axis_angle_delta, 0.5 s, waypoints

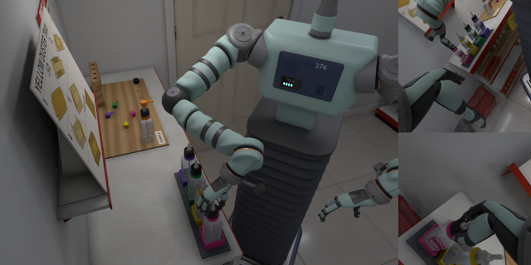R 477 -112 170, 0 0 -100, 76 -64 0, 29, tips 13 18 105, 18 60 105, 3 59 105. L 337 211 182, 0 0 -100, -50 87 0, 81, tips 13 10 103, 18 -89 104, 3 -90 105. Base. Camera 934 70 879, -68 -34 -65, -46 89 1

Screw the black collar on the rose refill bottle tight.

right position: 0.1 0.0 0.1; rotation: 0.03 0.00 1.00 9.3; gripper: 3.5; thumb: 0.0 -0.4 0.0; index: 0.0 0.4 0.0; middle: 0.0 0.4 0.0
left position: 0.0 0.0 0.0; rotation: 0.78 -0.61 -0.09 0.1
base: 0.1 0.1 0.0
